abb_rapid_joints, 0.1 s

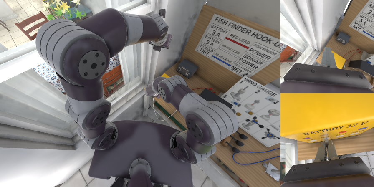R joints -31 17 82 56 109 -35 135, 452 -92 52, 44 -37 -82, -65 -76 0, 11. L joints -31 17 -10 106 -23 27 -148, 516 -43 445, 66 -20 -72, -28 -96 1, 0. Torso joints 748. Base. Camera 5 10 807, 49 6 -87, 12 -99 0
T_ROB_R: MoveAbsJ [-31.0,17.0,81.6,56.4,108.7,-34.7,135.2], vmax, fine, tool0;
T_ROB_R: g_MoveTo 11.3;
T_ROB_L: MoveAbsJ [-31.4,16.6,-10.1,105.8,-22.6,26.8,-148.5], vmax, fine, tool0;
T_ROB_L: g_MoveTo 0.0;
Set_torso [748.2];
Set_base [0.0,0.0,0.0];

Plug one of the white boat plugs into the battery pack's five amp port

T_ROB_R: MoveAbsJ [-29.9,17.5,81.6,55.5,107.5,-34.8,135.2], vmax, fine, tool0;
T_ROB_R: g_MoveTo 0.3;
T_ROB_L: MoveAbsJ [-31.4,16.8,-10.1,105.6,-22.6,26.8,-148.4], vmax, fine, tool0;
Set_base [0.1,-0.1,0.0];
